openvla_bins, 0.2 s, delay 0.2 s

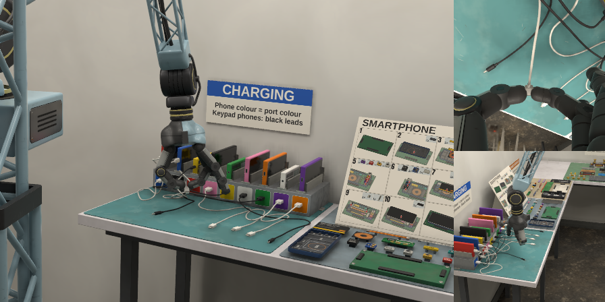R -103 95 1633, 7 99 12, 99 -8 15, 5, tips 0 -16 158, 30 96 176, 0 12 161, -30 96 176. Camera 495, 5 -98 -20

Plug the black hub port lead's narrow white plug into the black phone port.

130 123 135 163 86 110 0 128 128 128 128 128 128 128 128 128 128 128 128
